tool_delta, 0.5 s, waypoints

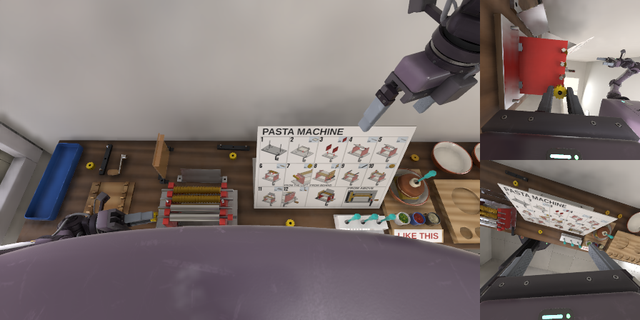R 277 330 260, 0 100 0, 94 0 34, 110. L -255 662 153, 99 0 17, 0 -100 0, 24. Base. Head 0 63. Camera 767, 0 89 45, 100 0 0

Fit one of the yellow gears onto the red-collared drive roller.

R500499500 L499501506500500500476 B500500500
